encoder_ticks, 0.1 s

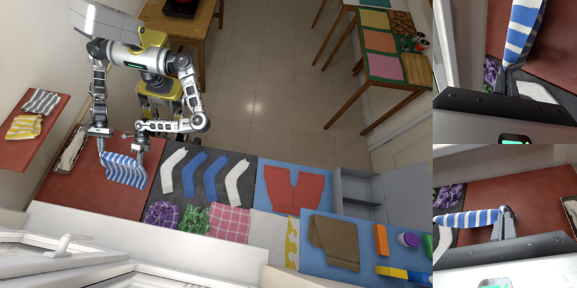R joints 15 21 -32 124 1 -80 31, 479 -123 966, 76 10 -64, 15 -99 2, 2. L joints 74 34 -99 115 25 -78 2, 490 92 947, 70 -1 -72, -72 1 -70, 3. Torso joints 474. Base. Camera 776 557 1980, -43 -9 -90, -25 97 2
2214,2285,1686,3461,2060,1135,2396,2,2890,2438,922,3360,2334,1164,2072,3,474,0,0,2048

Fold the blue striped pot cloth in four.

2177,2301,1677,3481,2057,1136,2396,4,2866,2439,901,3385,2295,1148,2103,0,474,0,0,2048
